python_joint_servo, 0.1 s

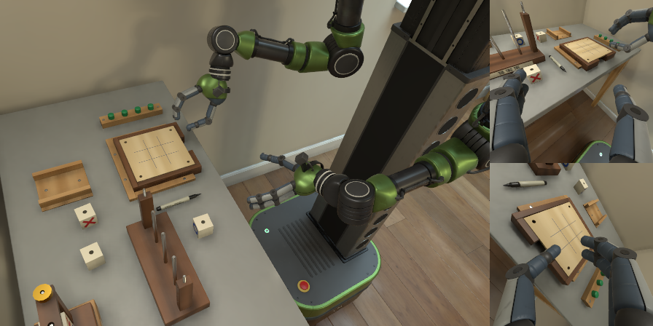R joints 23 -18 119 32 -96 -5, 467 -251 905, 81 18 -55, 56 -50 66, 30, tips 0 -25 146, 12 22 147, -12 23 146. L joints -5 -27 112 74 -79 12, 386 14 909, 69 -62 -38, -67 -74 0, 126, tips 0 75 145, 12 -74 147, -12 -74 147. Torso joints 671. Base. Camera 773 447 1619, -40 -52 -75, -86 50 11
right.servo_j([0.403, -0.306, 2.079, 0.551, -1.678, -0.084])
right.gripper.move(0.030)
right.move_thumb(0.000, -0.025, 0.146)
right.move_index(0.012, 0.022, 0.147)
right.move_middle(-0.012, 0.023, 0.146)
left.servo_j([-0.079, -0.475, 1.954, 1.291, -1.371, 0.217])
left.gripper.move(0.126)
left.move_thumb(0.000, 0.075, 0.145)
left.move_index(0.012, -0.074, 0.147)
left.move_middle(-0.012, -0.074, 0.147)
torso.move(0.671)
base.move(0.000, 0.000, 0.000)

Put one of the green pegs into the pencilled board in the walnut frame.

right.servo_j([0.531, -0.230, 2.029, 0.862, -1.770, 0.428])
right.move_thumb(0.000, -0.024, 0.146)
right.move_index(0.012, 0.023, 0.146)
right.move_middle(-0.012, 0.022, 0.146)
